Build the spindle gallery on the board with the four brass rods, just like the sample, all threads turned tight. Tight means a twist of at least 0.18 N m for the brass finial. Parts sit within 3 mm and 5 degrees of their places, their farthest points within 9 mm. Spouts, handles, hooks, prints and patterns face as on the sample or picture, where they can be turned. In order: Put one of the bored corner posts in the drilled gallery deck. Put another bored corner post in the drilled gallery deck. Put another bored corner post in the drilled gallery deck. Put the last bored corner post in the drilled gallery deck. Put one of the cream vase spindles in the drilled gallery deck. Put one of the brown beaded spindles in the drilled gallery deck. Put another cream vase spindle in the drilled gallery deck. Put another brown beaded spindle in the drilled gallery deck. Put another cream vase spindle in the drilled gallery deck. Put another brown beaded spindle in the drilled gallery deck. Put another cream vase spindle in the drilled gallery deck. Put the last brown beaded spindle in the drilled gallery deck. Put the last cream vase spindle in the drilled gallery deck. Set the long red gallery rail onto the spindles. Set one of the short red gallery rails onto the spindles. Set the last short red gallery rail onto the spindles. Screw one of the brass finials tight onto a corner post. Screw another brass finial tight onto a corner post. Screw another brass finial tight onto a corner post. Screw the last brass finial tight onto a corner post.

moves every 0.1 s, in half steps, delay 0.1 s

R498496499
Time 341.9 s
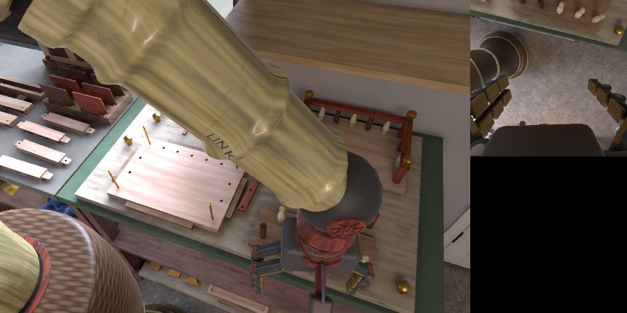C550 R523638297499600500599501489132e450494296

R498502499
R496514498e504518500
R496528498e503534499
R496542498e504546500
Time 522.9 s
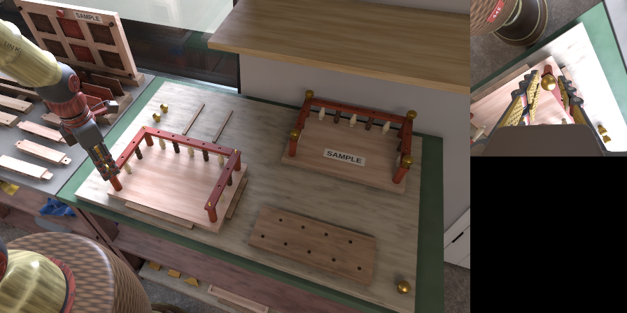C550 R408669385500600500429500570034e400513327

R503498499500432500500
R501496498500472500500
hold
hold
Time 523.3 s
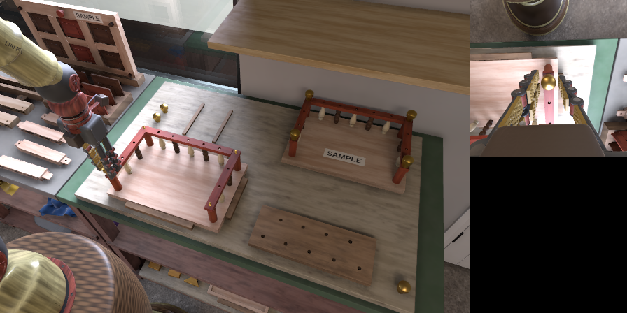C550 R408669385500600500406500535034e400513328

hold
hold
hold
R501498498
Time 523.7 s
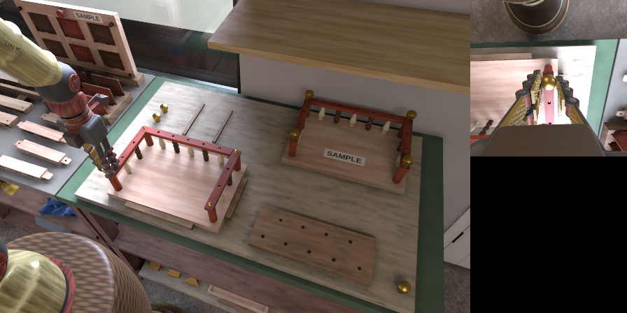C550 R408669385500600500406500535025e400513327

hold
hold
R501498498502546501500
R501498498502594501500
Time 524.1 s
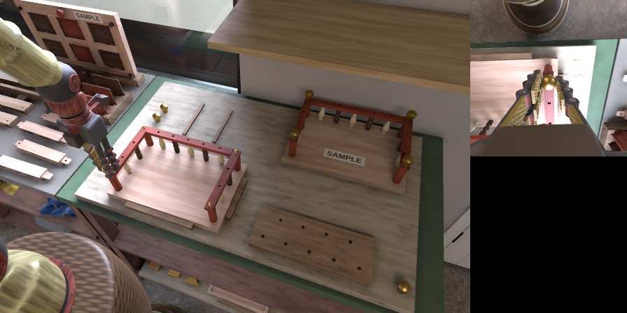C550 R408669385500600500408500539024e400513327

R501498498500612500500
R501498498502612501500
R501498498502612501500
R501498498502612501500
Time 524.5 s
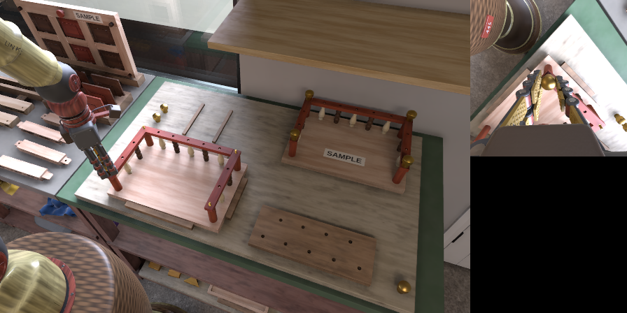C550 R408669385500600500456500590024e400513327

R501498498502612501500
R501498498502612501500
R501498498502612501500
R501498498502612501500
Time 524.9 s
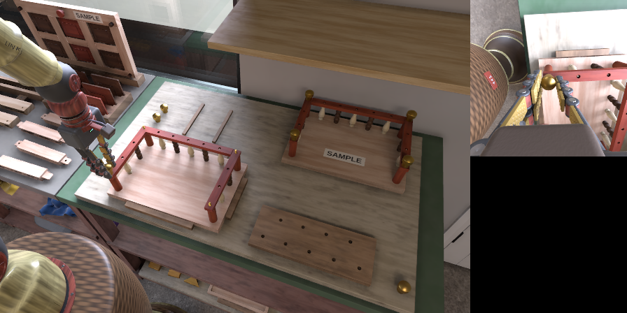C550 R408669385500600499547500588024e400513328

R501498498502612501500
R501498498502612501500
R500498500502612501500
R500498500502612501500
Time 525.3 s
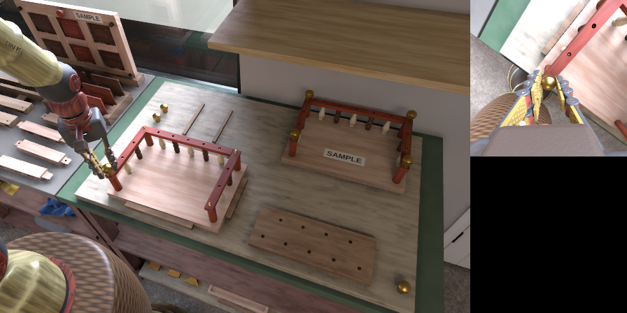C550 R408669385500600499597500525024e400513328

R500498500502612501500
R500496500502612501500
R500496500502612501500
R500496500500612500500
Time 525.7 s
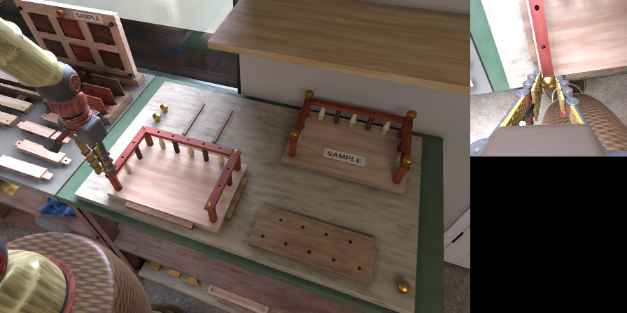C550 R408669385500600499583500445024e400513328

R500496500500612500500
R500496500500612500500
R500496500500612500500
R501496498500612500500
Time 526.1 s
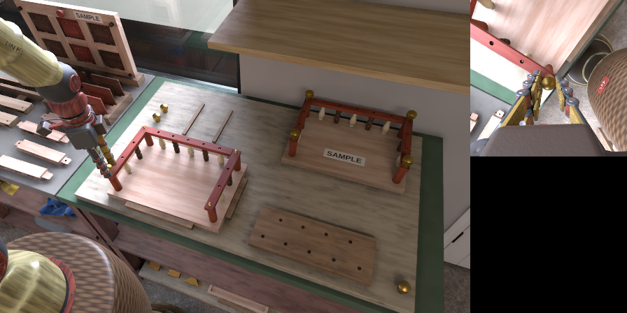C550 R408669385500600499525500403024e400513328

R503496499500612500500
R503496499500612500500
R503496499500614500500
R501496498500614500510
